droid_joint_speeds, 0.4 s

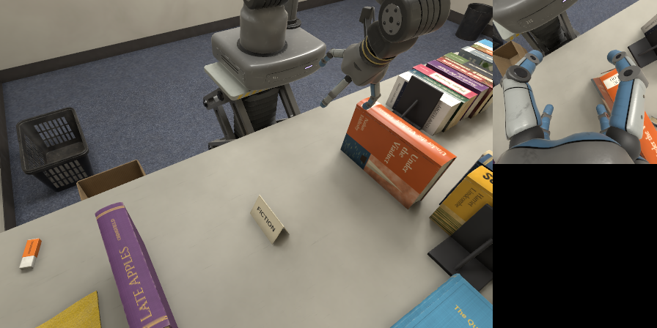R joints 7 36 85 9 90 -24, 343 0 224, -49 22 -84, 85 30 -42, 116, tips 0 -65 123, 65 0 123, 0 65 123, -65 0 123. Torso joints 198. Camera 701 -469 579, -56 35 -75, 51 86 2

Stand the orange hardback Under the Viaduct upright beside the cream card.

[-0.15, -0.21, 0.18, 0.23, -0.67, 0.97, 0.08, 0.000, 0.000, 0.000, 0.000, 0.000, 0.000, 0.000, 0.000, 0.000, 0.000, 0.000, 0.000, 0.000]
